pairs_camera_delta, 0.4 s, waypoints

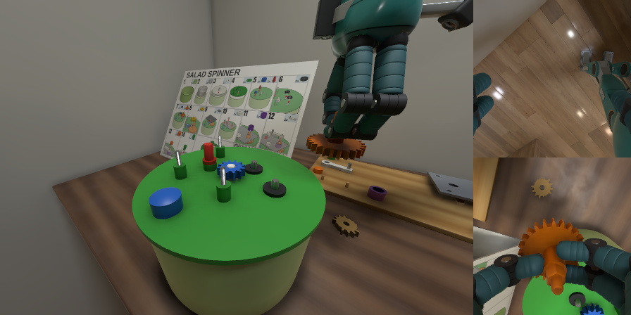R 124 -27 196, 0 91 41, -23 40 -89, 9, tips 0 -14 129, 12 11 130, -12 13 131. L -437 -50 -102, -1 91 42, 97 -9 22, 112, tips 0 65 146, 12 -64 147, -12 -64 147. Base. Head -14 24. Camera 215, 0 -91 -41

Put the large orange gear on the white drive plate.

R: position x=-76 y=+10 z=-46 rotation rx=-0.7 ry=-5.1 rz=-2.5 grip=-9 thumb thumb_x=+0 thumb_y=+3 thumb_z=-1 index index_x=+0 index_y=-4 index_z=-2 middle middle_x=+0 middle_y=-5 middle_z=-3 | L: position x=+0 y=-1 z=+1 rotation rx=+0.0 ry=+0.0 rz=-0.1 thumb thumb_x=+0 thumb_y=+1 thumb_z=+0 index index_x=+0 index_y=+0 index_z=+0 middle middle_x=+0 middle_y=+0 middle_z=+0 | base forward=+0 left=+0 turn_left=+0.0 | head pan=+0.4 tilt=+0.0
